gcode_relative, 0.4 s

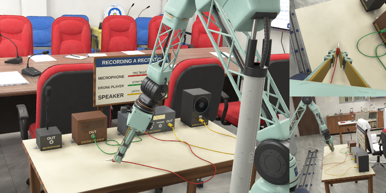R 637 293 46, 18 36 -92, 89 -46 -1, 13. Base. Camera -739 888 780, 85 -44 -29, -44 -90 5

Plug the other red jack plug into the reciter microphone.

G91 G1 X21.8 Y32.4 Z18.2 A0.0 B4.5 C-7.4 S0.0
